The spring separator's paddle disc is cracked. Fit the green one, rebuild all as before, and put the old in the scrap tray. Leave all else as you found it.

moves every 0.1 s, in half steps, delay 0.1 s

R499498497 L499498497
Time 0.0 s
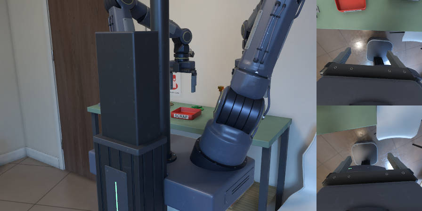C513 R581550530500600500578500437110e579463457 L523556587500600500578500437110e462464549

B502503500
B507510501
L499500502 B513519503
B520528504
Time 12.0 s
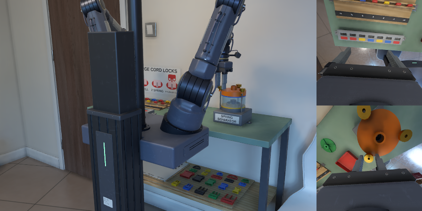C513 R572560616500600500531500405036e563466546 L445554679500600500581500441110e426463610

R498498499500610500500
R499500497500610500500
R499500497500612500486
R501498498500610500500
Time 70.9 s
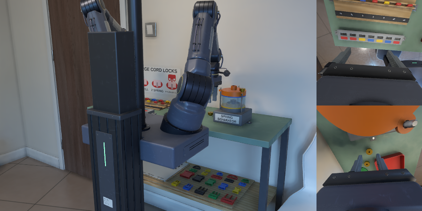C513 R566578637500600500430500428042e546474579 L445554679500600500581500441110e426463610

R532408457500538500500
R539416449500538500500
R546424436499540502500
R551438430497542501500
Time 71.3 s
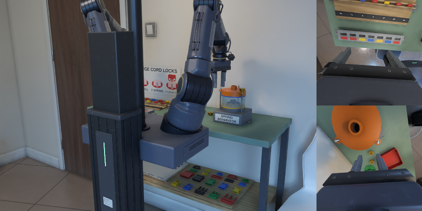C513 R573558627500600501413500451042e545466564 L445554679500600500581500441110e426463610

R555452425498546499500
R562462417500550500500
R570484409500556500500
R569506406498562499500
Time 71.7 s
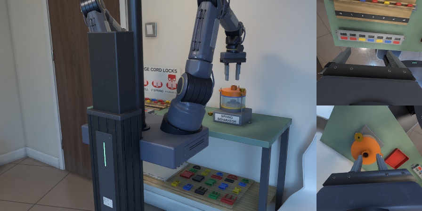C513 R586549610500600501401500486042e547462549 L445554679500600500581500441110e426463610

R543532439498556499500
R514548480500546500500
R500548500500526500500
R498534499501508498475
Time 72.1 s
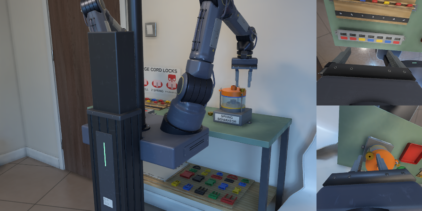C513 R594557600499600500403499525042e549461546 L445553679500600500581500441110e426464610

R499516497
hold
hold
hold
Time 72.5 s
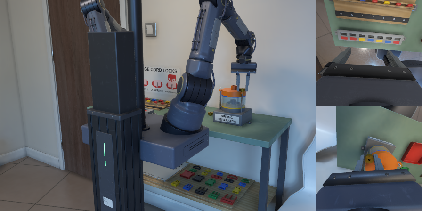C513 R594560600500600500403500526027e549462548 L445553679500600500581500441110e426463610

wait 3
R501498498500454500500
R501498498500406500500
R500498500500390500500
R500498500500392500500
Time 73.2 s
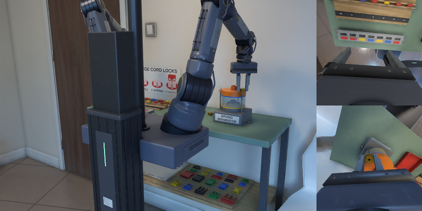C513 R594560600500600500400500491027e551462547 L445553679500600500581500441110e426463610

R498498499500390500500
R498498499500390500500
R498498499500388500500
R497498497500388500500
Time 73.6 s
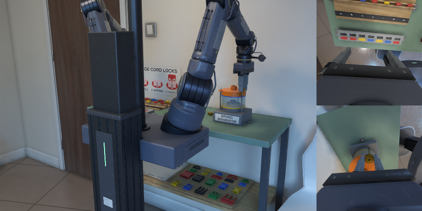C513 R594560600500600500439500421027e555463544 L446553679500600500581500441110e426463610

R497498497500390500500
R497498497500390500500
R497498497500390500500
R496498494500390500504
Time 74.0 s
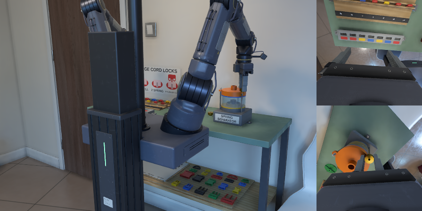C513 R594560600501600500518500402027e558463541 L445553679500600500581500441110e426463610

R496498494499390502500
R497498492497390501500
R498498493497390501500
R498498493498388499500
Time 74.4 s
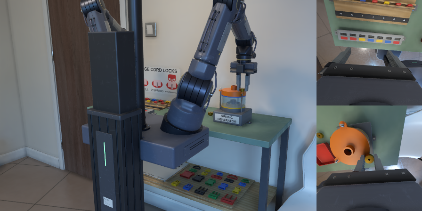C513 R594560601500600501585500448027e561464539 L445554679500600500581500441110e425463610

R498498493500388500500
R500498494500392500500
R501498492498390499500
R501498492498390499500
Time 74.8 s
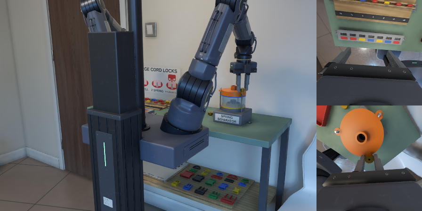C513 R594560601500600501592500539027e563465537 L445553679500600500581500441110e425463610

R501498492498388499500
R503498493498390499500
R502498494498390499500
R502498494499390497500
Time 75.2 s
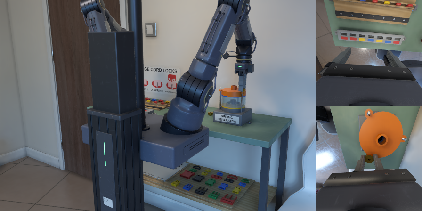C513 R593560601499600500543500590027e565466536 L445554679500600500581500441110e425463610

R504498495501390498500
R504498495500388500500
R504498495500388500500
R503498497501398498510
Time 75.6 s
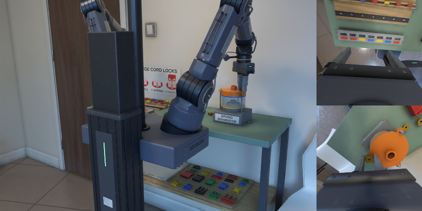C513 R593560600499600500451500587027e567467535 L445554679500600500581500441110e426463610

R503498497501438498509
R503498497500478500500
hold
hold
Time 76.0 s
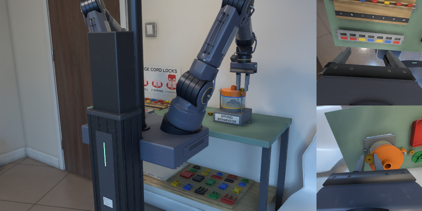C513 R593560600500600500422500562027e568467535 L445554679500600500581500441110e426463610

hold
hold
hold
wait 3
R499500497500546500500
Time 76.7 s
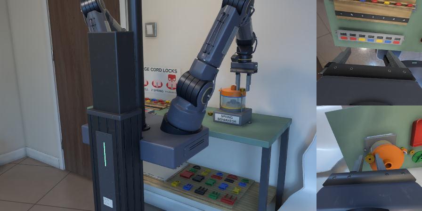C513 R594560600500600500422500563036e568467535 L445553679500600500581500441110e426463610

R499498497500594500500
R498498499500610500500
R498498499500612500500e486494509
R499500497500610500500
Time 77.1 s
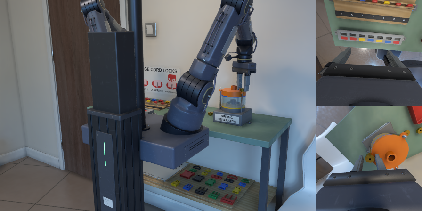C513 R594560600500600500476500597036e565466536 L445553679500600500581500441110e426464610

R498498499501612498500
R501498498500612500500
R501500498500610500500
R499500497500610500500
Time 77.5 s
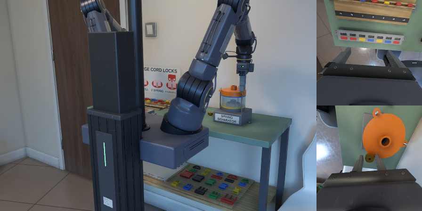C513 R594559600500600500548500588036e564465537 L445553679500600500581500441110e426464610

R499498497500610500500
R501498498500610500500
R500500500500612500500
R498500499500610500500
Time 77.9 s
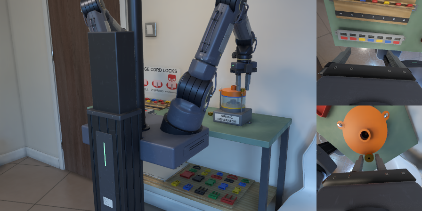C513 R594560600500600500597500523036e562465538 L445553679500600500581500441110e426464610

R499498497500608500500
R499498497500610500500
R499498497502612501500
R499498497502610501500
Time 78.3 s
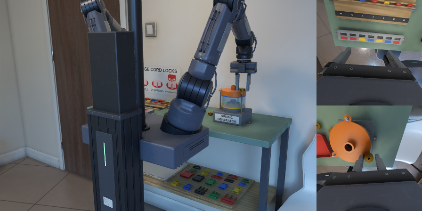C513 R594560600500600500582499443036e560464539 L445553679500600500581500441110e426464610

R499500497500612500500
R500500500500610500500
R500498500500612500500
R499498497500610500500e483494515
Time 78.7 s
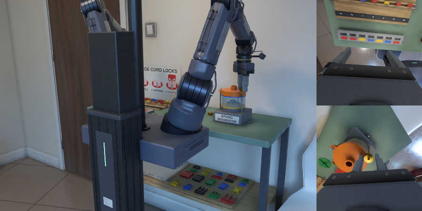C513 R594560600500600500513500401036e558464541 L445553679500600500581500441110e426464610

R499500497500610500500
R498500499502610501500
R501498498500610500486
R499498497500612500500
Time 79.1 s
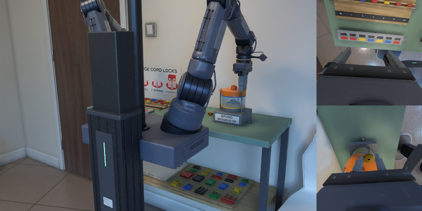C513 R594560600500600500436500423036e555463544 L445554679500600500581500441110e426463610

R499500497500594500500
R499500497500518500500
R499500497500434500500
R499500497500396500500
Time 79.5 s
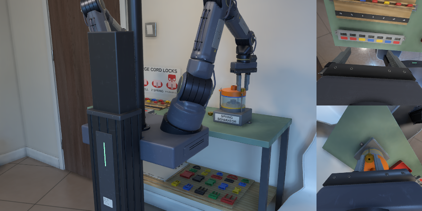C513 R594560600500600500405500468027e553462546 L445554679500600500581500441110e426463610

R499500497500390500493
R499500497500388500504
R499500497500392500500
R500500496500390500500
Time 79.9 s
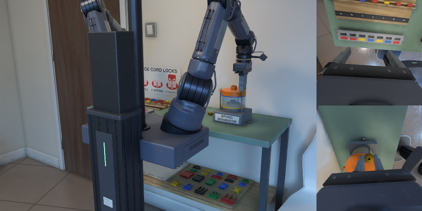C513 R594560600500600500457500410027e556463543 L445554679500600500581500441110e426463610

R500500496500390500500
R500500496500390500500
R500500496500390500500
R498500495500388500500
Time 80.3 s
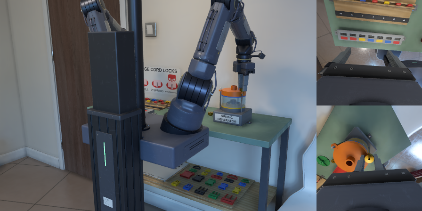C513 R594559600500600500548500412027e560464540 L445554679500600500581500441110e426463610

R500500496500392500500
R500500496500390500500
R500500494500388500500
R500500494500390500500
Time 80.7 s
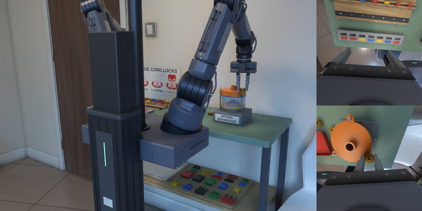C513 R594559601500600500594500467027e561464539 L445554679500600500581500441110e426463610

R500500494498390499500
R500500494498390499500
R500500494500390500500
R500500494500392500500
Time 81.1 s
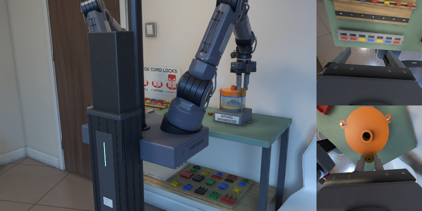C513 R594559601500600500582500557027e564465537 L445554679500600500581500441110e426463610

R502500494501390498500
R502500494501390498500
R502500494501390498500
R502498494501390498500
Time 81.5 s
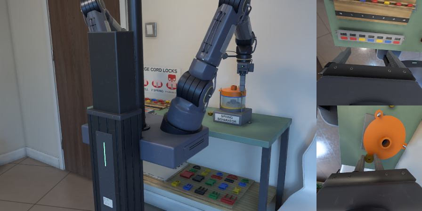C513 R593559600500600500523500597027e565466536 L445554679500600500581500441110e426463610

R502498494501388498500
R501498496500390500500
R501500496500400500510
R501500496501436498509
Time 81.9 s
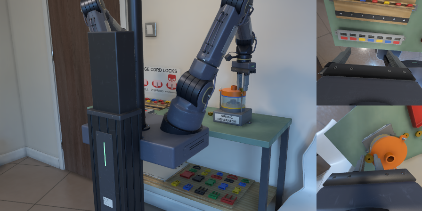C513 R593559600500600500443500582027e567467535 L445554679500600500581500441110e426463610

R501500496501478498500
hold
hold
hold
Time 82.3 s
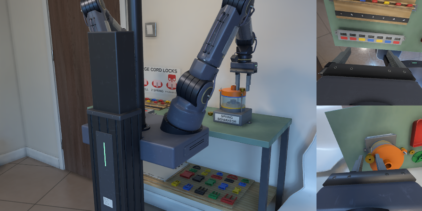C513 R594560600500600500422500562036e567467534 L445553679500600500581500441110e426463610

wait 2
R501498498500548500500e491496507
R501498498500594500500
R498498499500610500500
R498498499500608500500
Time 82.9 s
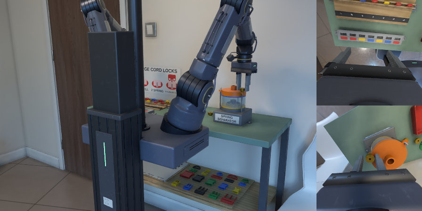C513 R594559600501600500448500586036e566466535 L445553679500600500581500441110e426463610

R498498499500608500500
R499500497502610501500
R499500497502610501500
R499498497500610500500
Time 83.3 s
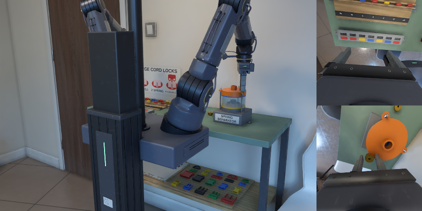C513 R594559600500600500528500596036e564465536 L445553679500600500581500441110e426463610

R501498498500612500500
R501500498499610502500
R499500497499610502500
R499500497500612500500
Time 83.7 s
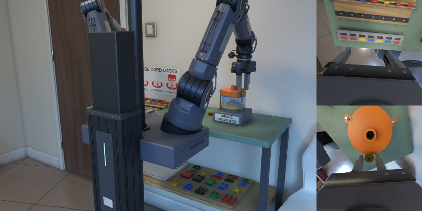C513 R594559600500600500590500544036e563465537 L445553679500600500581500441110e426463610

R499498497500610500500
R499498497500608500500
R498498499500612500500
R498500499500612500500
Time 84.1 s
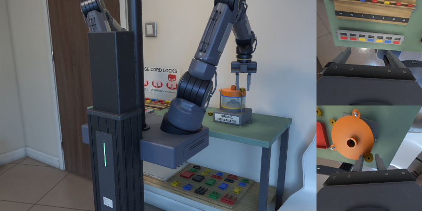C513 R594559600500600500588500452036e561464539 L445553679500600500581500441110e426463610

R501500498500610500500
R501498498500610500500
R501498498502612501500
R499500497500610500500e483496511
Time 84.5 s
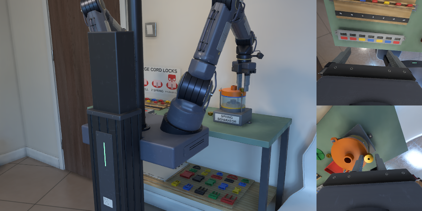C513 R594559600500600500534500406036e559464540 L445553679500600500581500441110e426463610

R499500497500610500500
R498498499500610500500
R499498497500610500500
R501498498500608500486
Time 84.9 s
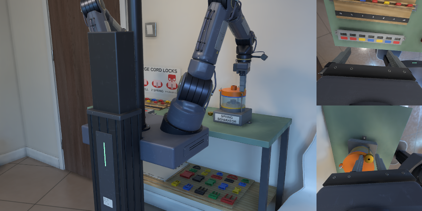C513 R594559600500600500452500412036e556463543 L445553679500600500581500441110e426464610

R499500497500610500500
R499500497500596500500
R499498497500518500500
R501498498501434498500
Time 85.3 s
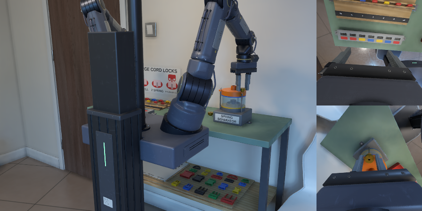C513 R594559600500600500404500473036e553462545 L445553679500600500581500441110e426464610

R499498497500396500500
R499498497500390500500
R499498497500390500493
R499498497500390500504
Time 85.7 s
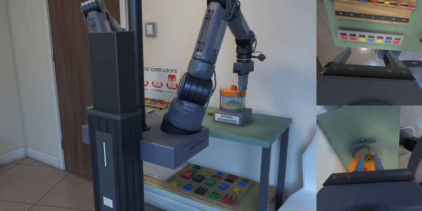C513 R594559600500600500440500420027e556463543 L445553679500600500581500441110e426464610

R497498497500390500500
R497498497500390500500
R498498495500390500500
R498498495500388500500
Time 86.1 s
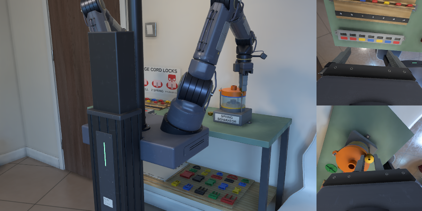C513 R594559600500600500518500402027e559464541 L445553679500600500581500441110e425464610

R498498495500390500500
R498498495500388500500
R498498493500388500500
R498498493498390499500
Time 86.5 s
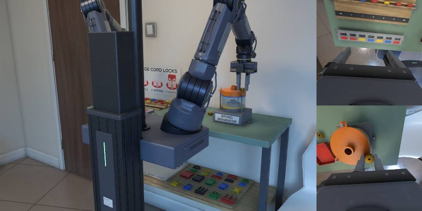C513 R594559601500600501590500457027e561464538 L445554679500600500581500441110e425464609

R498498493498390499500
R500498494498392499500
R501498492498388499500
R501498492498388499500
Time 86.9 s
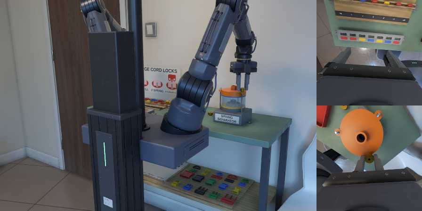C513 R594559601500600501596500528027e563465537 L445553679500600500581500441110e425464610

R503498493499388497500
R503498493499388497500
R502498494499390497500
R502498494501390498500
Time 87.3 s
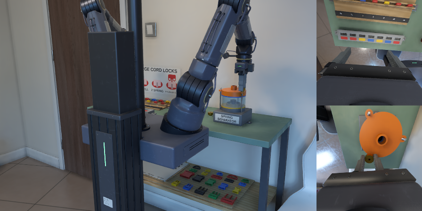C513 R593559601500600500543500591027e565466536 L445554679500600500581500441110e425464610

R504498495501390498500
R504498495501390498500
R504498495501390498500
R503498497501398498510
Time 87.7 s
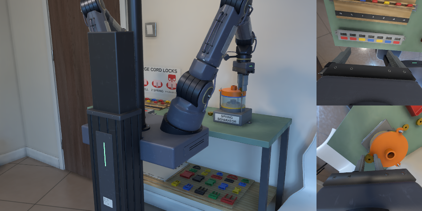C513 R593559600500600500461500592027e566466535 L445554679500600500581500441110e426464610

R503498497500436500509
hold
hold
hold
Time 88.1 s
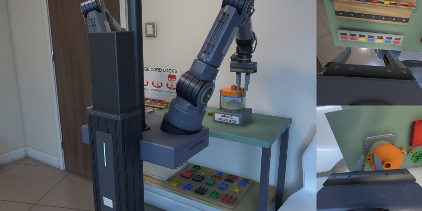C513 R594559600499600500422500563032e568467534 L445553679500600500581500441110e426464610

hold
hold
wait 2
R499500497500546500500e491494507
R499500497500592500500
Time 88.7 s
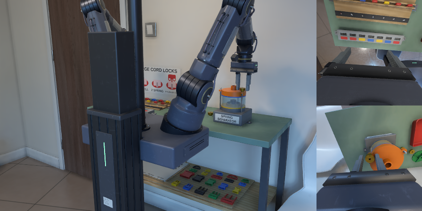C513 R594559600500600500422500563036e568467534 L445553679500600500581500441110e426464610

R498498499500608500500
R499498497500610500500
R498498499500612500500
R498500499500610500500
